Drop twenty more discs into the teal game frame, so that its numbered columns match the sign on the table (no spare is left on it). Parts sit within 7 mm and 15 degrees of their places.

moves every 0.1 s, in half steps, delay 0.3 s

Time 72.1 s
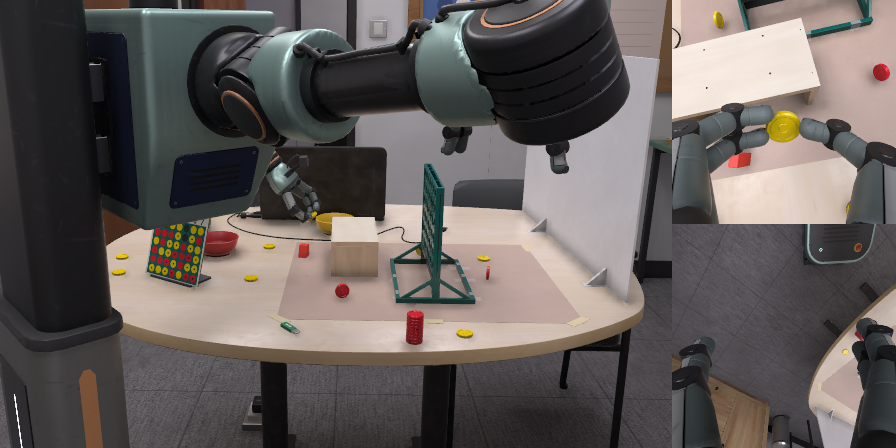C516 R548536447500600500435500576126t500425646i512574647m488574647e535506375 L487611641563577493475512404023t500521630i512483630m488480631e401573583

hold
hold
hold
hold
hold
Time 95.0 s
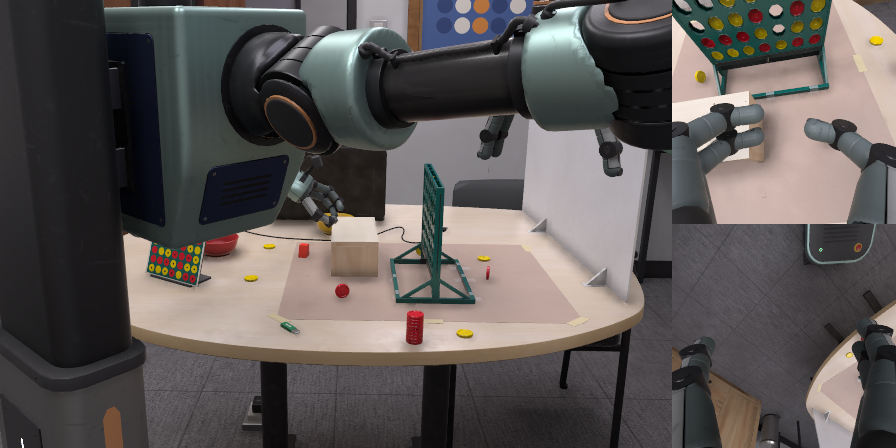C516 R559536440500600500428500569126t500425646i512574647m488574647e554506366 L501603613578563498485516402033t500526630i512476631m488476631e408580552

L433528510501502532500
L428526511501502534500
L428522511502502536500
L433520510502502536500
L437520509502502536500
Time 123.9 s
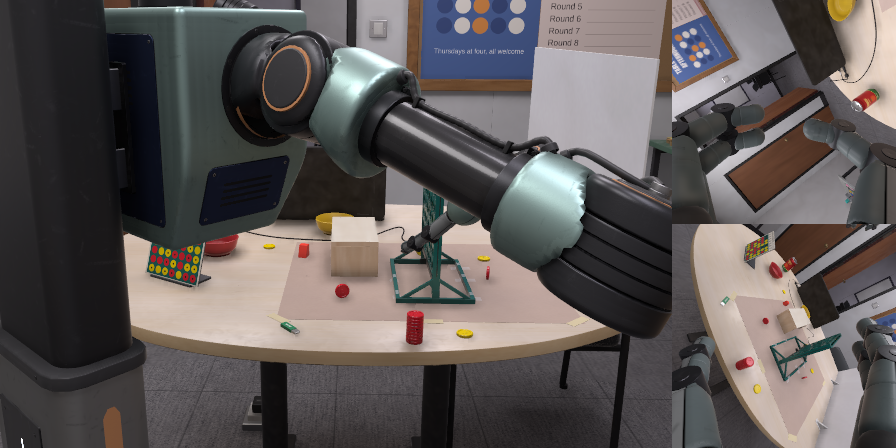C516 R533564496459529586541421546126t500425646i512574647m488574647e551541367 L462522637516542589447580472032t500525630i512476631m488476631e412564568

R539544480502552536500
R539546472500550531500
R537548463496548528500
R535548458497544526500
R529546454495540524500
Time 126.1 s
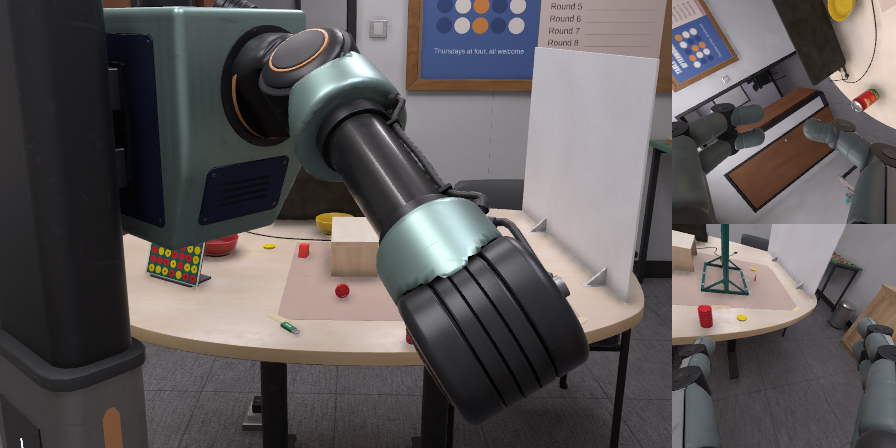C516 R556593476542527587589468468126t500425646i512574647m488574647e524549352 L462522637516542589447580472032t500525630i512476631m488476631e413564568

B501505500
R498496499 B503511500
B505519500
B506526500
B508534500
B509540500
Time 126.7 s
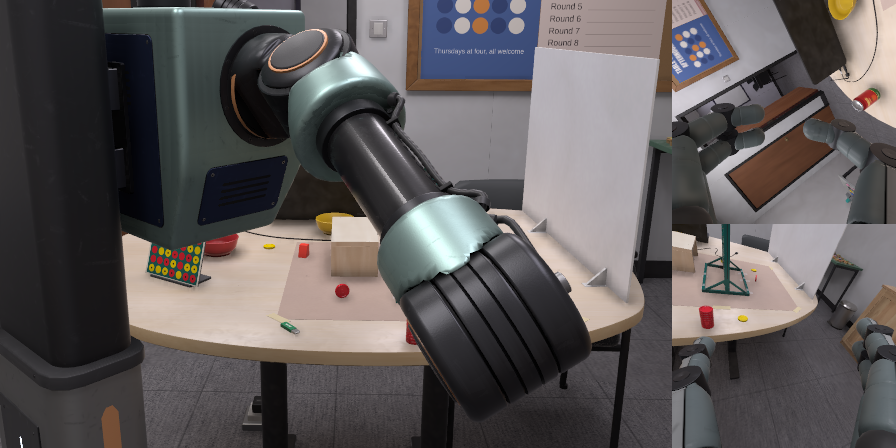C516 R555593478541527587589468467126t500425646i512574647m488574647e524548354 L461521638516541590447580472032t500525630i512476631m488476631e412564569

R496498501 B511545500
B512550499
B513556499
B514560500
B515564500
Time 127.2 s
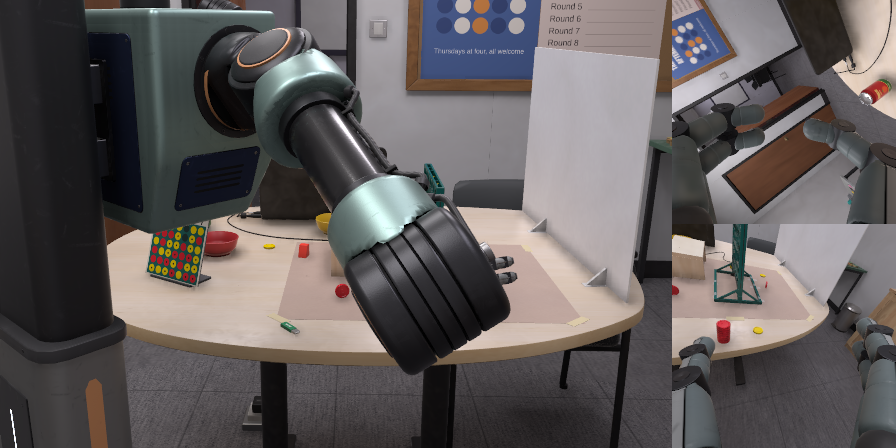C516 R545593494541527587589468468126t500425646i512574647m488574647e514548369 L450522654516542589447580472032t500525630i512476631m488476631e401564585

B516567500
B517570499
B517571500
B517572500
B517573500
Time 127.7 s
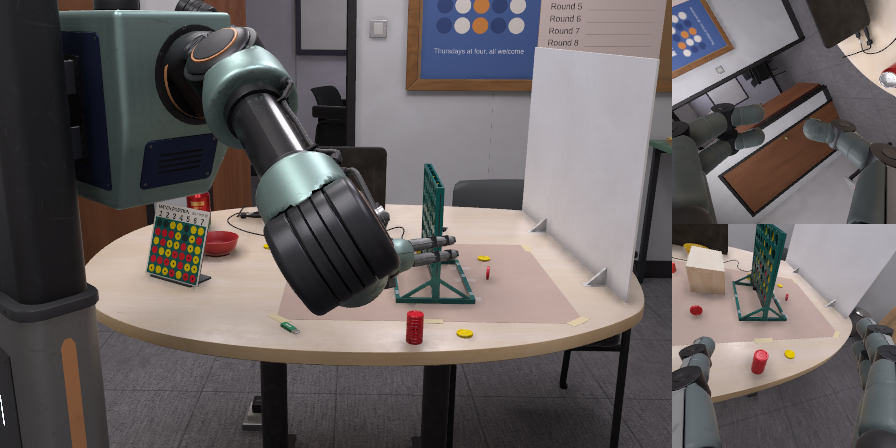C516 R527593521542527587589468467126t500425646i512574647m488574647e496548397 L433522682516542589447580472032t500525630i512476631m488476631e384564613

B517573499
B517572499
B517571500
B516567500
B515565500
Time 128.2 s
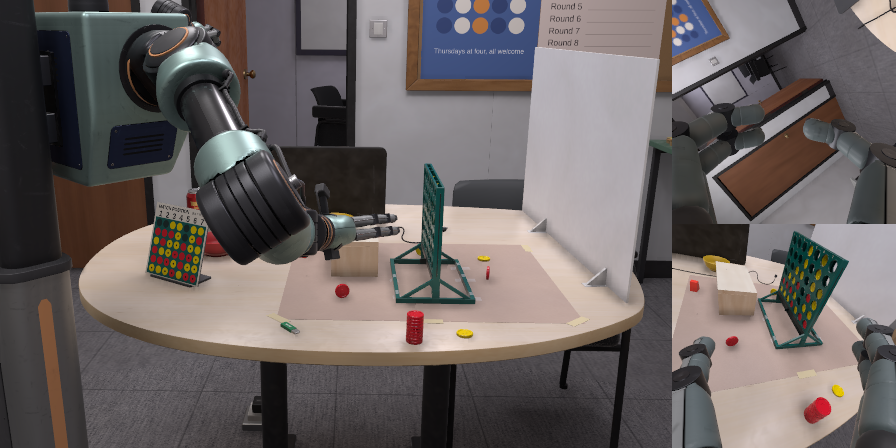C516 R506593554542527587589468467126t500425646i512574647m488574647e475548429 L412522715516542589447580472032t500525630i512476631m488476631e363564645

B514560500
R500498494500500500500 B513557500
B512551499
B511545499
R501500496 B510540500
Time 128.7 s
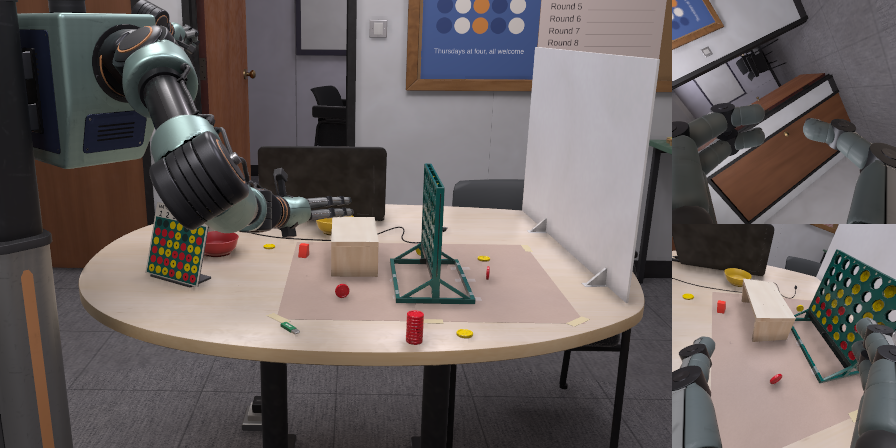C516 R486593584542527587589468467126t500425646i512574647m488574647e455548460 L393522745516542589447580472032t500525630i512476631m488476631e344564676

B508535500
B506527500
B505520500
B503513500
B502506500
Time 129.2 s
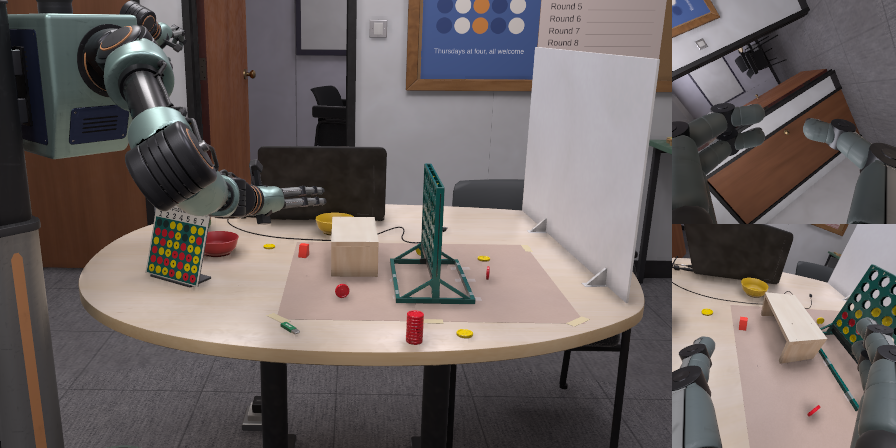C516 R473593604542527587589467467126t500425646i512574647m488574647e442548480 L380522766517542589447580472032t500525630i512476631m488476631e331564696

hold
hold
hold
hold
hold
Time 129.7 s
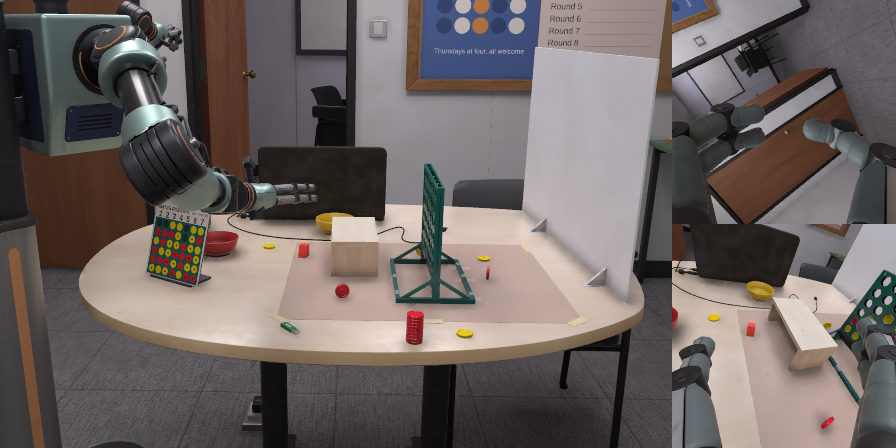C516 R470593610542527587589467467126t500425646i512574647m488574647e439548485 L377522771517542589447580472032t500525630i512476631m488476631e328564701

R514504496498504499500t500507500i500494500m500494500
R534514489496510501500t500512500i500488500m500488500
R555522482493518504500t500511500i500489500m500489500
R567528475488524505500t500509499i500490499m500490499
R573532471485528510500t500507500i500489500m500489500
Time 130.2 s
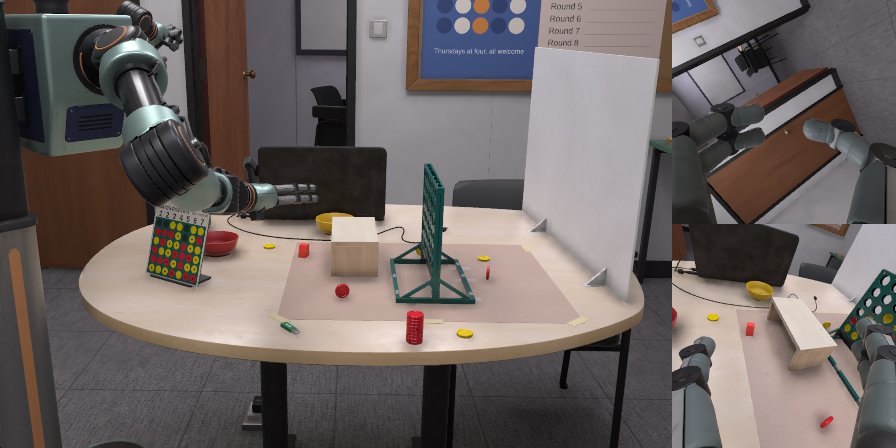C516 R471593609543527586588467466126t500427646i512572647m488572647e439548485 L377522771517542589447580472032t500525630i512476631m488476631e328564701

R576534467483530516500t500506500i500489500m500489500
R571532468482530520500t500506500i500488500m500488500
R565530468483530522500t500506500i500489498m500489498
R556528470485528523500t500507500i500489493m500489493
R554524470485528523500t500508500i500488487m500488487
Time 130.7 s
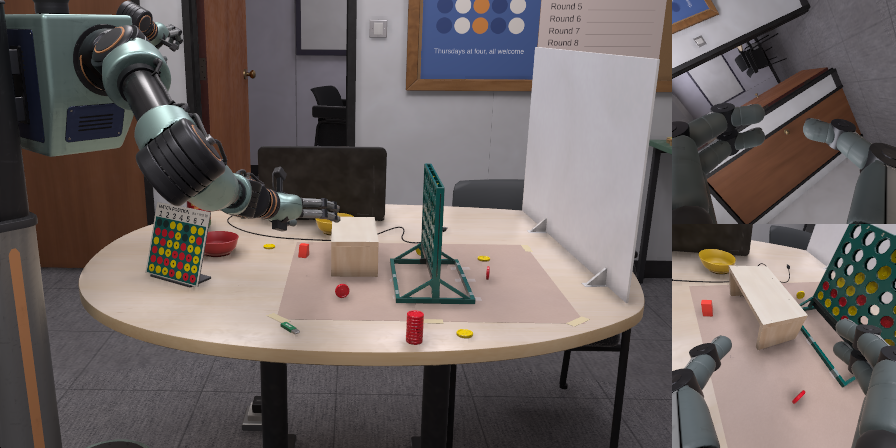C516 R489602603557540572582470452095t500442646i512554647m488554647e445548488 L377522771517542589447580472032t500525630i512476631m488476631e328564701

R556520470485528523500t500509498i500488486m500488486
R557516468487528525500t500509494i500489491m500489491
R555516466486526527500t500509491i500490496m500490496
R556516462484526527500t500510488i500497499m500497499
R556514456482524528500t500511489i500496499m500496499
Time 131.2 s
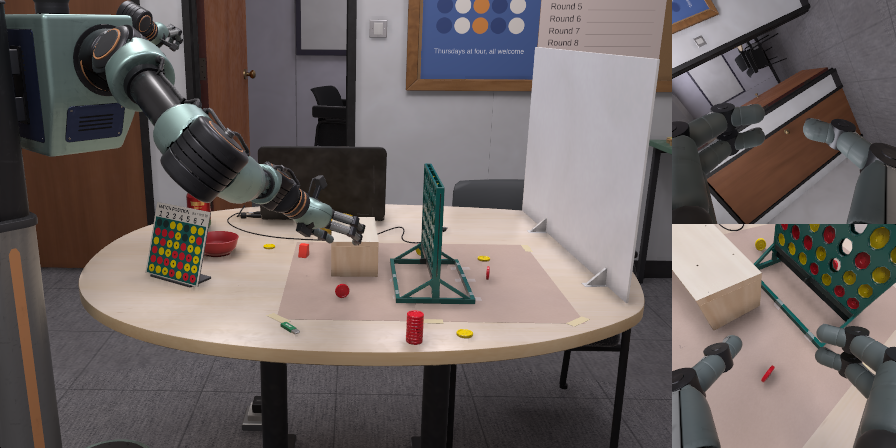C516 R506610595562561549573478435064t500453645i512534635m488534635e452548493 L377522771517542589447580472032t500525630i512476631m488476631e328564701

R551508452482520528500t500509493
R551504446481516530500t500507497
R547500443483514532500t500502501i500499500m500499500
R545492438484514535500t500497503i500496499m500496499
R542484431486514535500t500503499i500499500m500499500
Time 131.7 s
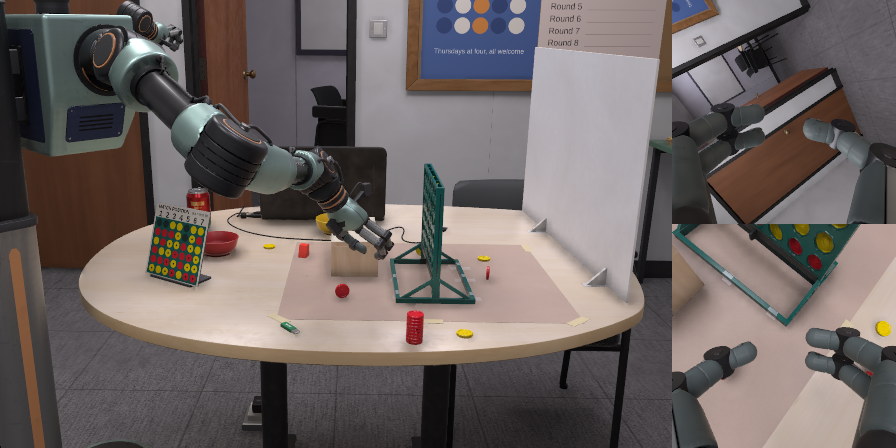C516 R521615584552581526562484423039t500470630i512525631m488525631e459547498 L377522771517542589447580472032t500525630i512476631m488476631e328564701

R538480425490516535500t500504498
R532480422493518533500t500504498
R526482416493522531500i500501500m500501500
R520490414494524529500
R515504419493524525500
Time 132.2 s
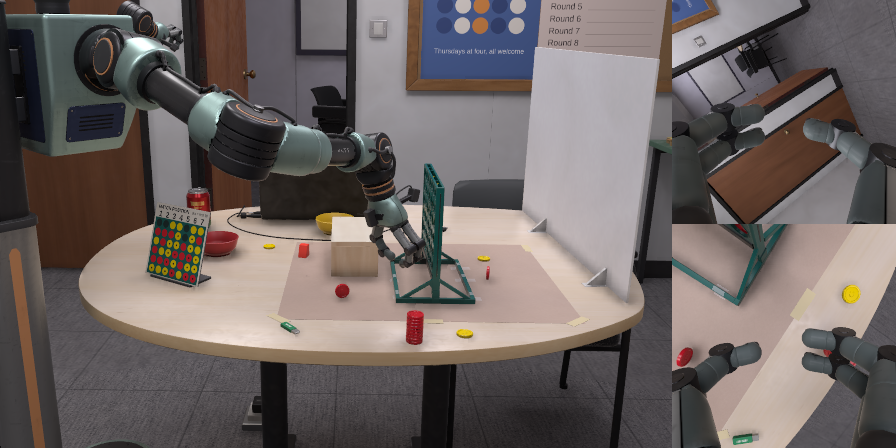C516 R533613566527596509555492417032t500473630i512523630m488523630e466542502 L377522771517542589447580473032t500525630i512476631m488476631e327564701

R507516429495522519500
R500526454495514511500
R496530476496508505500
R494520492
hold
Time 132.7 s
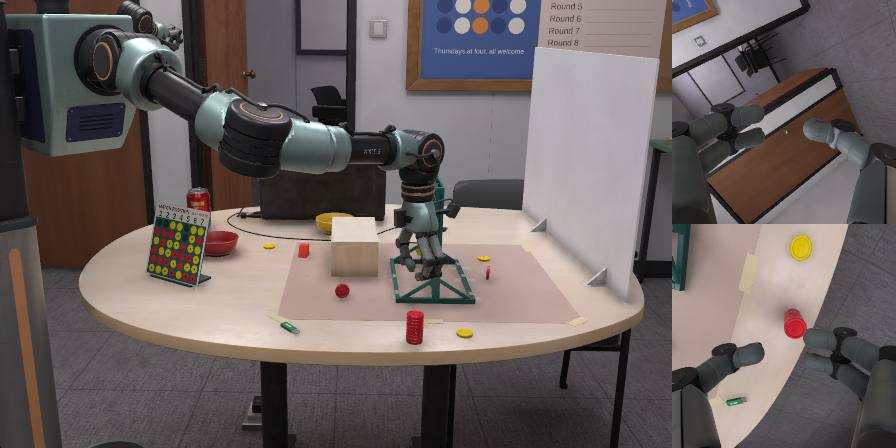C516 R538613546503600501538500408032t500475629i512524630m488524630e468543504 L377522770517542589447580473032t500525630i512476631m488476631e327564701

R498498499500500500500
hold
hold
R498524501
R498550501
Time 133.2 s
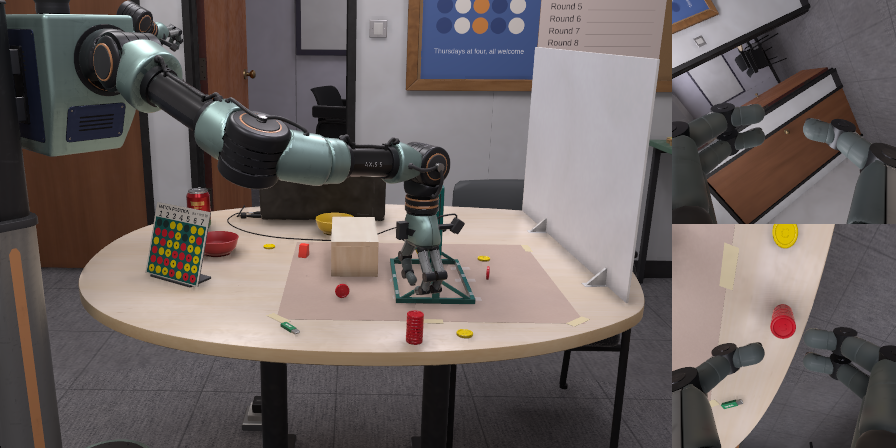C516 R538617543500600500535500406032t500475629i512524630m488524630e468547506 L377522770517542589447580472032t500525630i512476631m488476631e327564701

R498558501
R498546499499498498500
R498530499
R498520499
hold
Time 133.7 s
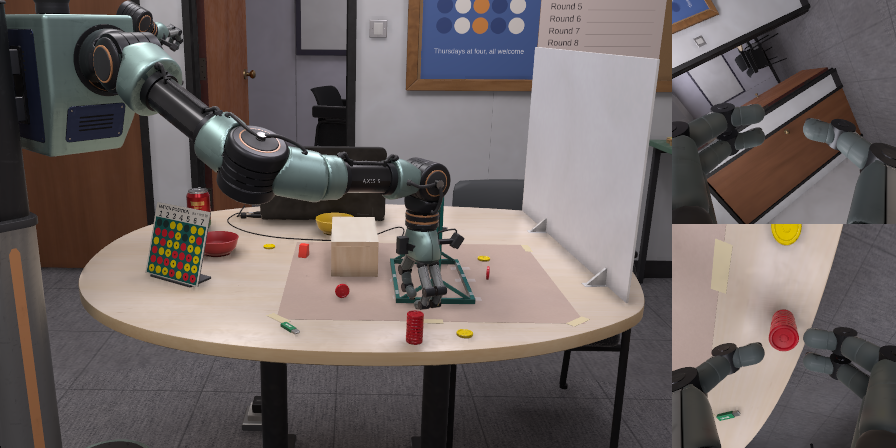C516 R538626543499600500535500406032t500475629i512524630m488524630e466554510 L377522770517542589447580472032t500525630i512476631m488476631e327564701

hold
hold
R496498499
Rt500504500i500496500m500496500
Rt500505500i500495500m500495500
hold
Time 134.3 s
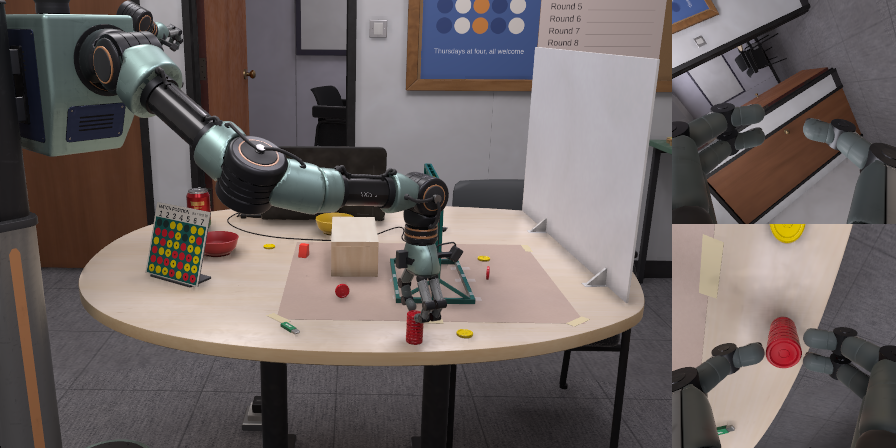C516 R538631543500600499536499407032t500475629i512524630m488524630e465558512 L377522770517542589447580473032t500525630i512476631m488476631e327564701

Rt500499500i500496500m500501500
Rt500500499i500500499m500499499
Rt500502498i500500499m500497498
R499496498m500497499
R499486498t500503499i500499500m500496499
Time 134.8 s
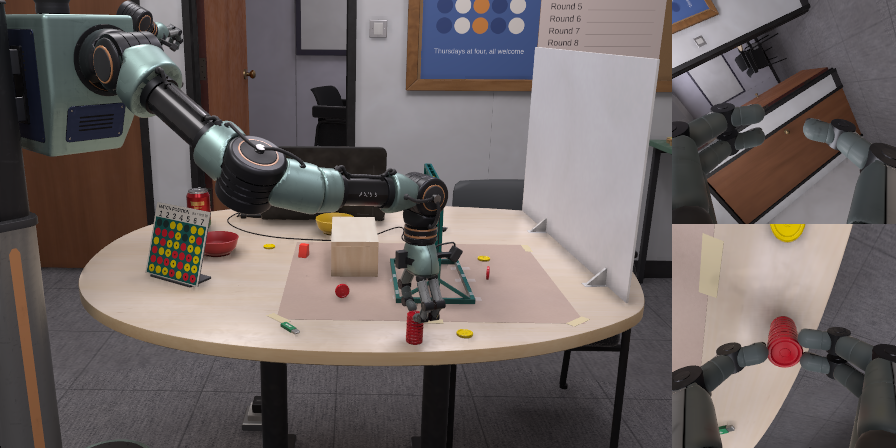C516 R538631543501600500536499407025t500478630i512519630m488521631e465558512 L377522770517542589447580472032t500525630i512476631m488476631e327564701

R500474500
R501454502497502497500t500503499i500498500m500496499
R504436507494502492500t500504499i500498500m500495499
R509416519488500484500t500502499i500499500m500496499
R512406530483500479500t500503499
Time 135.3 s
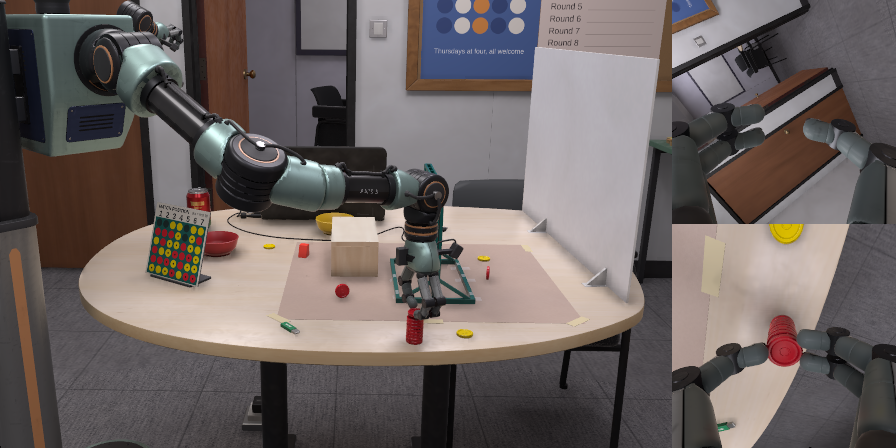C516 R538629543501600499536499407024t500478629i512518629m488521630e466556511 L377522770517542589447580473032t500525630i512476631m488476631e327564701

R515404542483502472500m500495498
R517404550486504469500t500504499i500498499
R516404554492504471500
R512410553499504475500m500494498
R509408557503504476500
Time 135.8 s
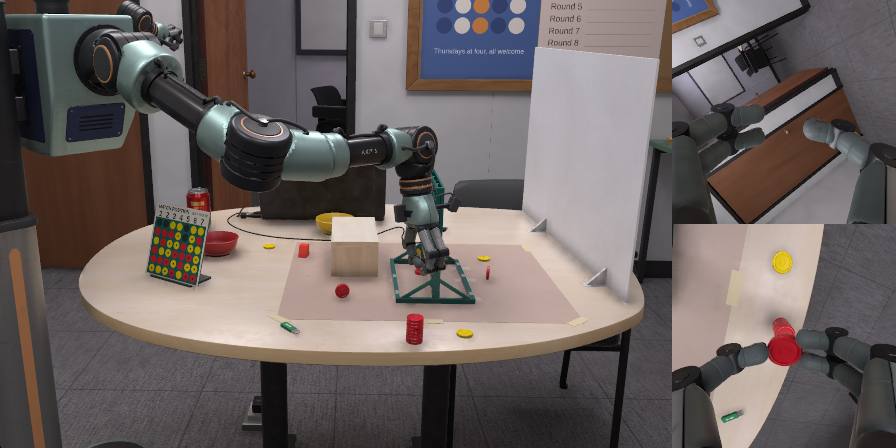C516 R542608549516598488533484407024t500479629i512518630m488521631e468548508 L377522770516542589447580473032t500525630i512476631m488476631e328564701

R507410556505504476500t500505498i500497499
R505412557505504474500
R503420555506504471500m500494497
R503436547505504466500t500506497
R503456534502502463500
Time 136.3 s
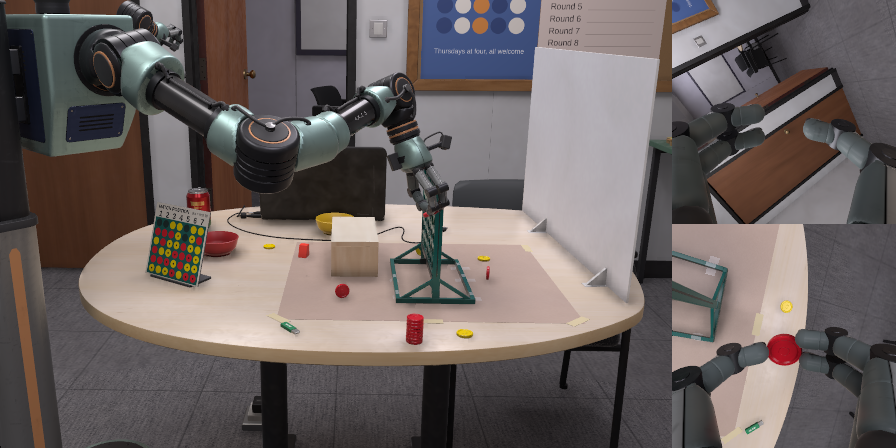C516 R546584563538591485524475406023t500478630i512517630m488520631e472550515 L377522770516542589447580472032t500525630i512476631m488476631e328564701

R503470528502502463500
R502480523502500463500
R504486524505500462500
R502490521506500462500
R502490521506498462500
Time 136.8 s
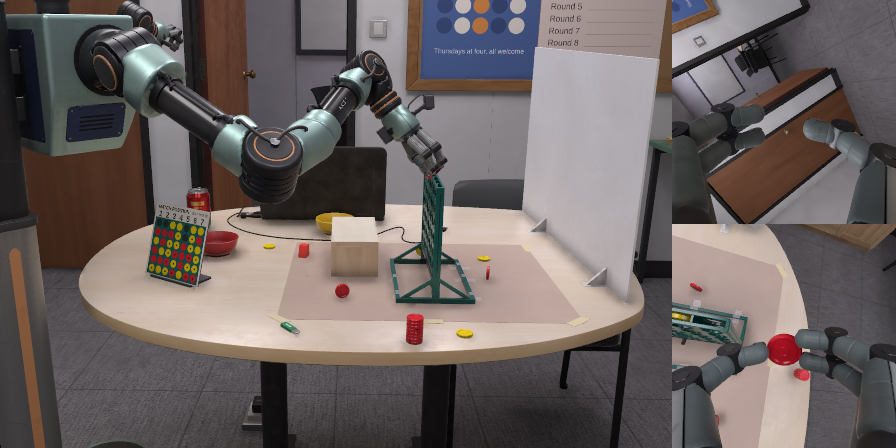C516 R548569575563576487514472405023t500478630i512517630m488520631e472556521 L377522771517542589447580472032t500525630i512476631m488476631e327564701

R502492521506498462500
R503492519508498463500
R503494519508498463500
R505494520508500463500
R505498520508500463500
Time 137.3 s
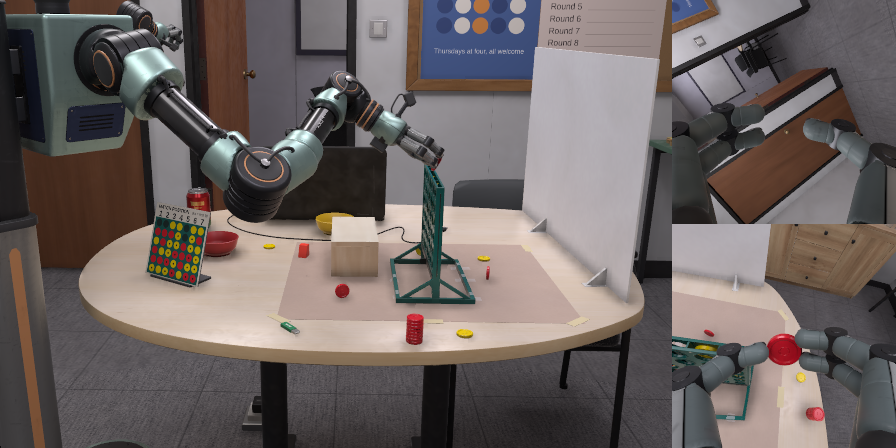C516 R550566581585552490505474404023t500478630i512517630m488520631e466565521 L377522771517542589447580472032t500525630i512476631m488476631e327564701

R502504521506500462500
R500512523502498463500
R501522527499498466500
R500534529496496470500
R504536524497496481500
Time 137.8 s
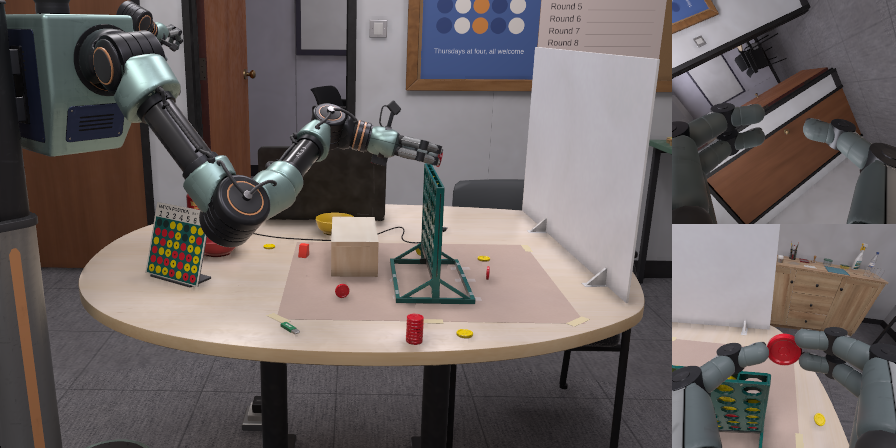C516 R552565587597521494498481402023t500479630i512517630m488520631e455578527 L377522771517542589447580472032t500525630i512476631m488476631e327564701

R506534514496496491500
R505516504
R501506498
hold
hold
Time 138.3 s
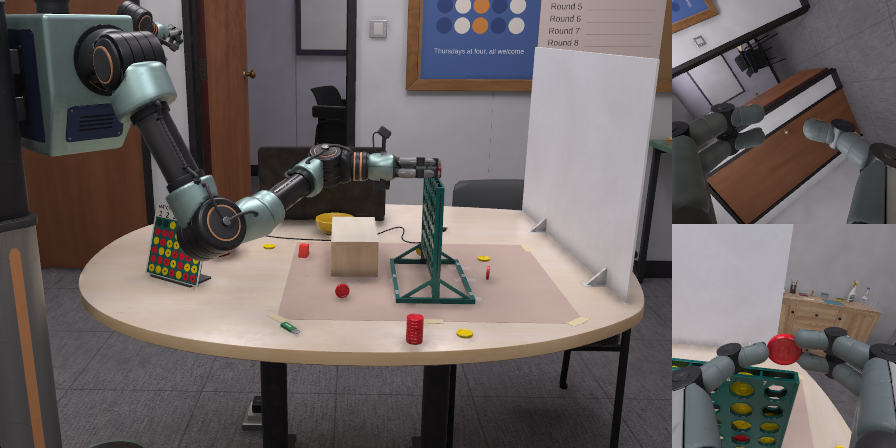C516 R553572594600501496496479402023t500479630i512517630m488520631e444587536 L377522771517542589447580472032t500525630i512476631m488476631e327564701

R501502498501498502500
R502508499
R501510496499498502500
R499510498
R499508498
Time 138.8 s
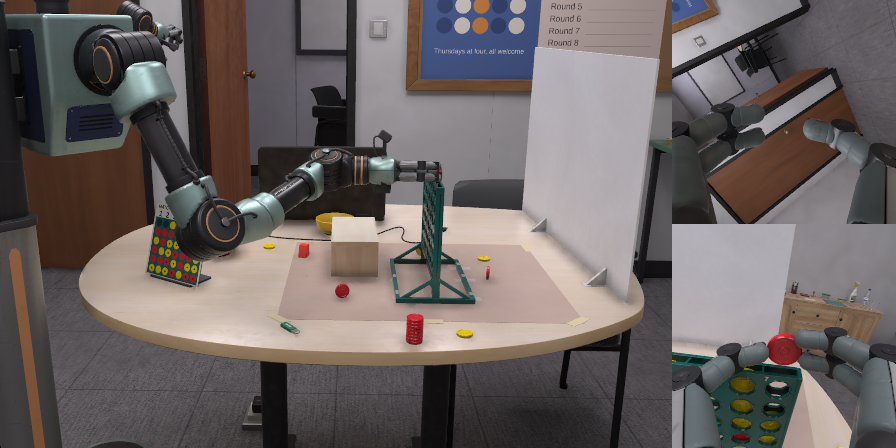C516 R553573594600501497497479402023t500479630i512517630m488520631e444587536 L377522771517542589447580472032t500525630i512476631m488476631e327564701

R499506498
hold
hold
hold
Rt500503499i500499500m500497499
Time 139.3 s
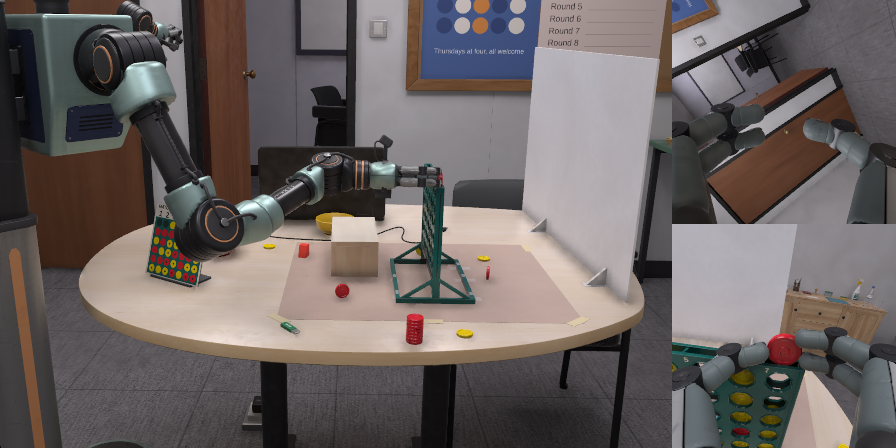C516 R553576594600502498499479402023t500479630i512517630m488520631e444588535 L377522771517542589447580472032t500525630i512476631m488476631e327564701

R500496500t500500499i500499500m500499500
Rt500498500i500502500m500502500
R498494499t500497500i500503500m500503500
R491486495t500496500i500506500m500504500
R488478492501500502500
R493472481504500509500t500499500i500504500m500501500
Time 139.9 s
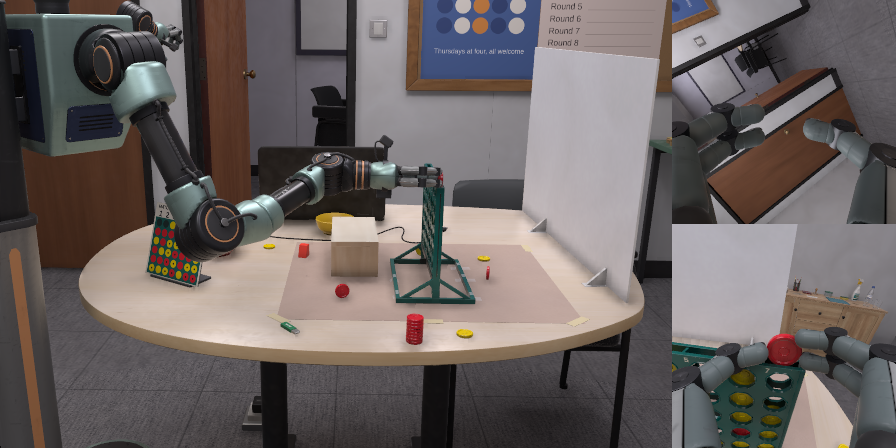C516 R554576594600502498499479402025t500478630i512517630m488521631e444588535 L377522771517542589447580472032t500525630i512476631m488476631e327564701

R504470470505502518500
R520476460505502528500
R532486453502502536500
R535494450500502537500
R534496447499504539500
